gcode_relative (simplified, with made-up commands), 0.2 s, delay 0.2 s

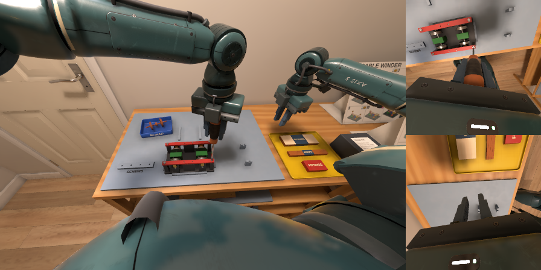R 390 -430 158, 0 0 -100, -100 8 0, 23. L 346 -137 223, 0 1 -100, -61 -80 -1, 29. Base. Head -18 47. Camera 105 -24 499, 65 -21 -73, -31 -95 0

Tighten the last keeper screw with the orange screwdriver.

T2 G91 G1 X0.8 Y0.1 Z-0.1 A-0.2 B-0.2 C-24.6 S0.0
